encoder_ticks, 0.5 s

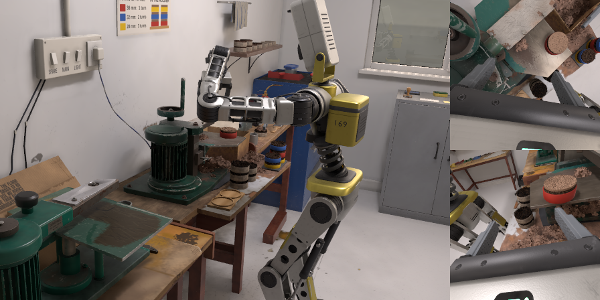R joints 43 58 -49 84 141 -86 88, 403 -198 972, -25 93 -28, 97 26 0, 100. L joints 87 33 -57 105 85 -98 21, 464 77 1129, 30 -30 -90, -74 -67 -2, 100. Torso joints 418. Base. Camera -474 1751 1518, 44 -85 -30, -88 -47 5
2536,2704,1491,3008,3656,1074,3045,100,3039,2422,1396,3238,3010,935,2286,100,418,0,0,2048

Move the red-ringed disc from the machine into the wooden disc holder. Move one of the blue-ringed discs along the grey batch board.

2459,2890,1517,3050,3639,1014,2945,100,3000,2256,1302,3164,2960,959,2264,100,418,0,0,2048
